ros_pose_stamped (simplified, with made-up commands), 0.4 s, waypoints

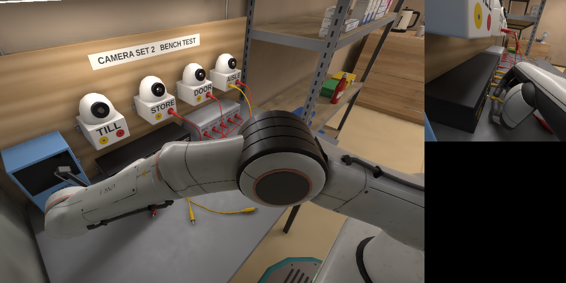R 734 245 808, 48 -26 -83, -7 -96 26, 0, tips 22 53 154, 26 78 157, 9 64 89, -14 62 79, -31 60 72. Base. Camera 240 401 1344, 55 -55 -63, -71 -71 0
pose: {position: {x: 0.7339, y: 0.2447, z: 0.8078}, orientation: {x: 0.958, y: -0.001, z: 0.252, w: 0.138}}
gripper: {position: 0.0000}
thumb: {thumb_x: 0.0220, thumb_y: 0.0527, thumb_z: 0.1536}
index: {index_x: 0.0260, index_y: 0.0780, index_z: 0.1569}
middle: {middle_x: 0.0091, middle_y: 0.0640, middle_z: 0.0889}
ring: {ring_x: -0.0143, ring_y: 0.0618, ring_z: 0.0790}
little: {little_x: -0.0315, little_y: 0.0599, little_z: 0.0718}
base: {forward: 0.0000, left: 0.0000, turn_left: 0.000}

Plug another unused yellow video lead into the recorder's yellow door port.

pose: {position: {x: 0.7344, y: 0.2450, z: 0.8105}, orientation: {x: 0.958, y: -0.001, z: 0.251, w: 0.135}}
thumb: {thumb_x: 0.0293, thumb_y: 0.0768, thumb_z: 0.1405}
index: {index_x: 0.0317, index_y: 0.0540, index_z: 0.1398}
middle: {middle_x: 0.0091, middle_y: 0.0639, middle_z: 0.0877}
ring: {ring_x: -0.0146, ring_y: 0.0619, ring_z: 0.0788}
little: {little_x: -0.0314, little_y: 0.0603, little_z: 0.0706}
base: {forward: 0.0000, left: -0.0001, turn_left: -0.001}
